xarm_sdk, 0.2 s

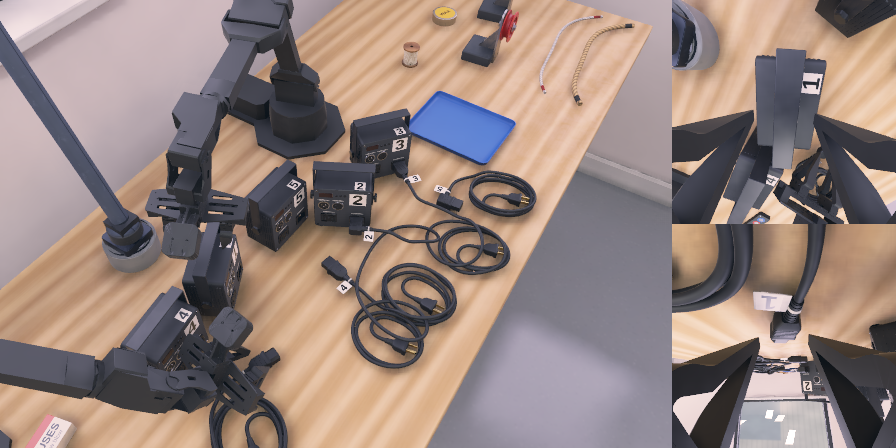R 353 -68 37, 10 72 -68, -99 13 0, 44. L 198 18 151, -5 -3 -100, 88 48 -6, 55. Camera 700 -362 928, -34 53 -78, 84 54 0
right.set_servo_cartesian([353.5, -67.8, 37.0, 179.8, 46.9, -97.7])
right.set_gripper_position(570)
left.set_servo_cartesian([197.5, 17.5, 150.9, -176.6, -0.2, 118.4])
left.set_gripper_position(705)

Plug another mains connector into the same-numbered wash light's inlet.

right.set_servo_cartesian([354.1, -62.7, 26.7, 180.0, 47.2, -97.5])
right.set_gripper_position(574)
left.set_servo_cartesian([198.2, 17.2, 136.3, -176.8, -0.3, 118.6])
